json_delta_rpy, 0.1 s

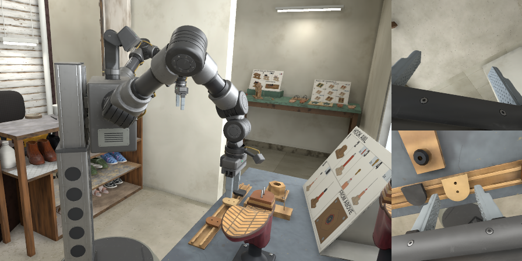R 412 -491 860, 0 0 -100, -69 -72 0, 56. L 445 385 988, 0 0 -100, 0 100 0, 110. Base. Camera 25 -1283 1281, 29 92 -25, 96 -29 4

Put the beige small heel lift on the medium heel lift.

{"right": {"position": {"x": -0.2, "y": 0.0, "z": -5.1}}}
